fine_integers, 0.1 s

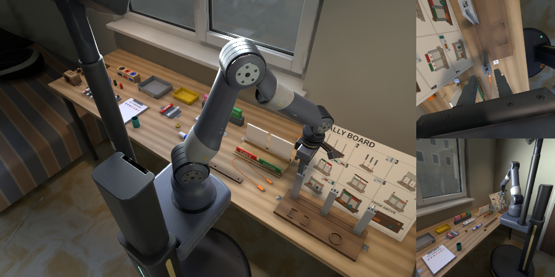R 361 -271 993, 0 0 -100, -100 1 0, 35. Base. Camera -342 -417 1792, 54 45 -71, 61 -79 -4
36142,-27099,99294,22099,-22298,32,3529,0,0,0

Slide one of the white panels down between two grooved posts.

37658,-25572,101195,22106,-22283,-9,3529,5,4,2
